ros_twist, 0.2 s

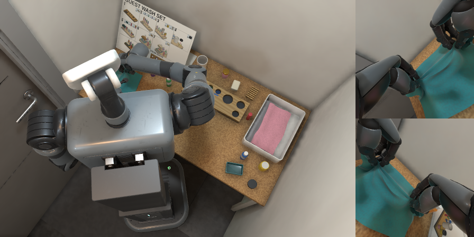R 564 50 59, -1 0 -100, 48 88 0, 2, tips 17 38 123, 24 56 125, 6 57 125, -13 50 121. L 450 150 61, 0 0 -100, -77 -63 0, 1, tips 17 -40 122, 24 -58 125, 6 -57 124, -13 -51 121. Base. Camera -257 -120 1408, 36 -5 -93, -13 -99 0

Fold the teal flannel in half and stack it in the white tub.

right_twist: {linear: {x: 0.001, y: 0.004, z: 0.096}, angular: {x: 0.00, y: 0.00, z: 0.00}}
right_gripper: {position: 0.000}
right_thumb: {thumb_x: 0.000, thumb_y: 0.000, thumb_z: 0.000}
right_index: {index_x: 0.000, index_y: 0.000, index_z: 0.000}
right_middle: {middle_x: 0.000, middle_y: 0.000, middle_z: 0.000}
right_ring: {ring_x: 0.000, ring_y: 0.000, ring_z: 0.000}
left_twist: {linear: {x: -0.001, y: 0.002, z: 0.096}, angular: {x: 0.00, y: 0.00, z: 0.00}}
left_gripper: {position: 0.000}
left_thumb: {thumb_x: 0.000, thumb_y: 0.000, thumb_z: 0.000}
left_index: {index_x: 0.000, index_y: 0.000, index_z: 0.000}
left_middle: {middle_x: 0.000, middle_y: 0.000, middle_z: 0.000}
left_ring: {ring_x: 0.000, ring_y: 0.000, ring_z: 0.000}
cmd_vel: {linear: {x: 0.000, y: 0.000}, angular: {z: 0.00}}
